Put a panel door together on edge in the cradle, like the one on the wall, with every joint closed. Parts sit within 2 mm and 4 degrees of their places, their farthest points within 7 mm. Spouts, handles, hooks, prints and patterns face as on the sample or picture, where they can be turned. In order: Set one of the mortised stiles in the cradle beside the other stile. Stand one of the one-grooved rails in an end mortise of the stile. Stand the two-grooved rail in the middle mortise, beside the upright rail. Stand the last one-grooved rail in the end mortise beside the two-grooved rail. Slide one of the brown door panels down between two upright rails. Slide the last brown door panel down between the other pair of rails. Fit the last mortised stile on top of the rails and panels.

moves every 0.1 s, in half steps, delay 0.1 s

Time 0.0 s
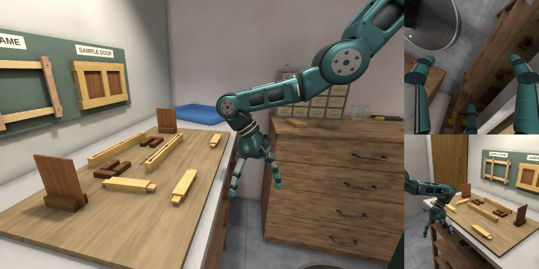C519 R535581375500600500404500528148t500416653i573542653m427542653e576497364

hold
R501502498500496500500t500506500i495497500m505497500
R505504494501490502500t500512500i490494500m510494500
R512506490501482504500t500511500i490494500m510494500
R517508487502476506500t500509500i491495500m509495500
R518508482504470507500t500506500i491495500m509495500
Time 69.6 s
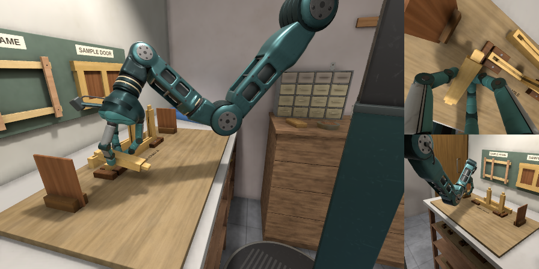C519 R446549361477597504519500598018t500463653i506504651m493504652e516533382

R490482516507500536500
R490484516507500536500
R490484516505500537500
R490484516505500537500
R491486518507500536500
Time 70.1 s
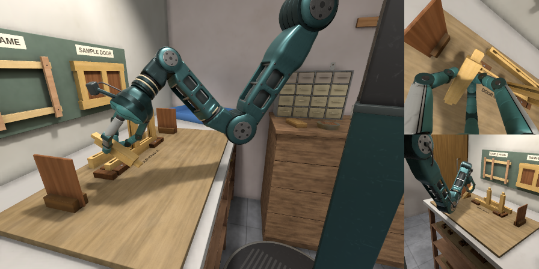C519 R443544365445583509518502598018t500463653i506504651m493504652e527540384

R491486518507502536500
R491484518507502536500
R490484516508500538500
R490484516508500538500
R493484516507502536500
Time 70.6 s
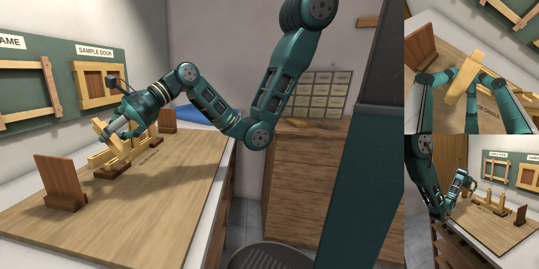C519 R439539370418556515518501598018t500463653i506504651m493504652e543547386

R493486516507502536500
R492486515508502538500i481488486m519487486
R492488515508502538500i481487486m519487486
R492490515508502538500i481487486m519487486
R490494513507504536500i481487486m519487486
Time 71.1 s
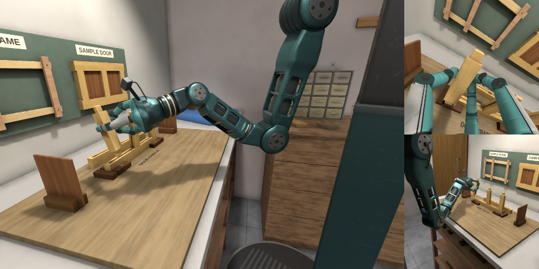C519 R437534374406527519520501598018t500464653i506504651m493504652e553549388

R491506511507504533500i481487486m519487486
R495522510506504529500i481487486m519487486
R498532507504504517500i481487486m519487486
R500532503i481487486m519487486
R500518500i481487486m519487486
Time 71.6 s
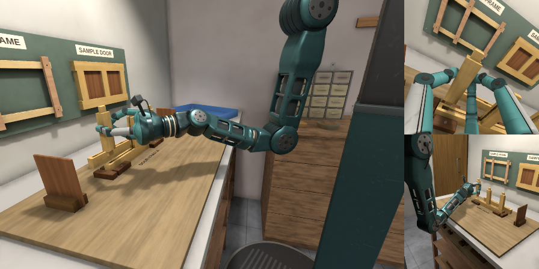C519 R435537377403500523523501597018t500464653i506504652m493504652e559550388

Ri481487486m519487486
R500500500i481487486m519487486
R500500500i481487486m519487486
Ri481487486m519487486
Ri481487486m519487486
R500502500499500498500i481487486m519487486
R497504500497498497500i481487486m519487486
R497506500i481487486m519487486
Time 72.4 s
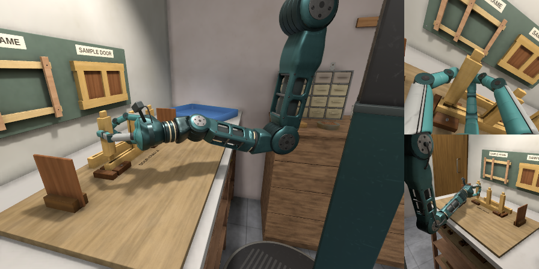C519 R435540377403501523523501597018t500464653i506504652m493504652e560550388

R500508500i481487486m519487486
R500510500i481487486m519487486
R500512500i481487486m519487486
R500514500i481487486m519487486
R500516500i481487485m519487486
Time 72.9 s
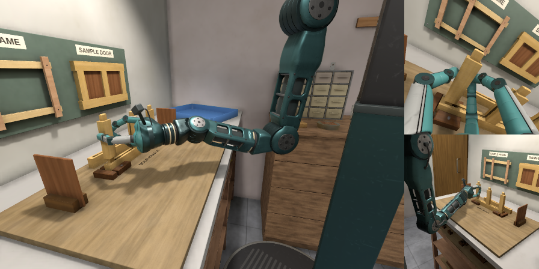C519 R434542377403501522522502597018t500463653i506504652m494504652e560550388

R502516499m518487486
Rm520488485
hold
hold
R499512498t500511497i490494493m511494493
R499508498t500501500i499500500m501500500
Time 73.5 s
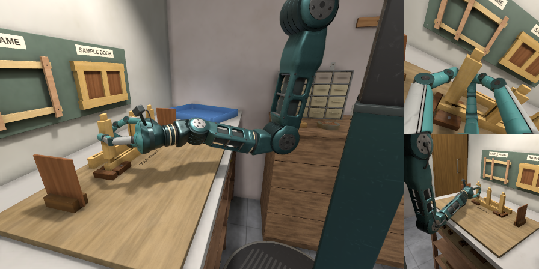C519 R435542378403500523523502597017t500463653i506503651m494504652e560550388

R499506498502498499500t500499500i501500500m499500500
R500502500t500499500i501501500m499501500
Rt500499499i501501499m498501499
R500502500502502499500t500498500i502501500m497502500
R499502498t500493499i511506500m487507500
